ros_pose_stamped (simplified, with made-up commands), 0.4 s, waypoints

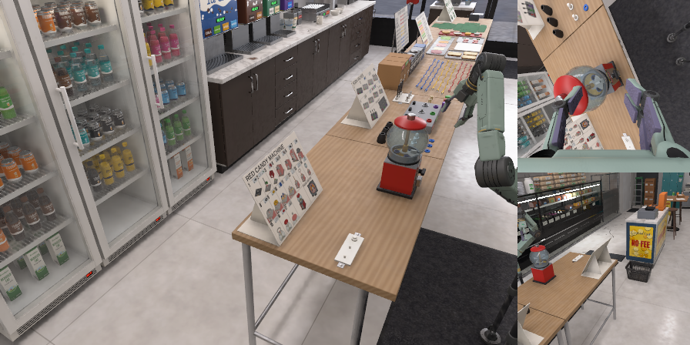R 545 -29 388, 30 -28 -91, -81 43 -40, 70. Base. Camera 503 1503 998, 43 -73 -53, -87 -50 -3
pose: {position: {x: 0.5453, y: -0.0290, z: 0.3879}, orientation: {x: -0.495, y: 0.843, z: -0.201, w: 0.057}}
gripper: {position: 0.0702}
base: {forward: 0.0000, left: 0.0000, turn_left: 0.000}

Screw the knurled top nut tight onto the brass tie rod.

pose: {position: {x: 0.5393, y: -0.0289, z: 0.3879}, orientation: {x: -0.495, y: 0.843, z: -0.201, w: 0.054}}
base: {forward: 0.0001, left: -0.0001, turn_left: 0.000}
